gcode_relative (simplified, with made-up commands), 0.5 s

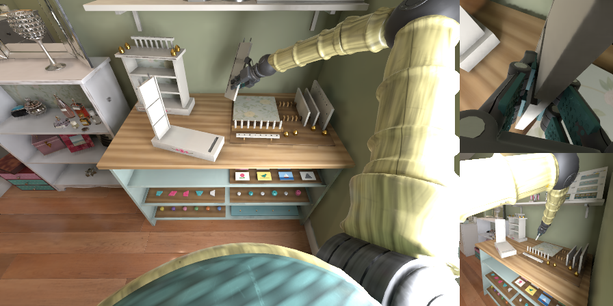R 963 -447 152, 71 33 -63, 1 -89 -45, 12. Base. Camera 124 -35 614, 62 -28 -73, -42 -91 0

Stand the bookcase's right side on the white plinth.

G91 G1 X-11.3 Y105.5 Z6.9 A1.3 B-12.0 C-10.1 S0.0
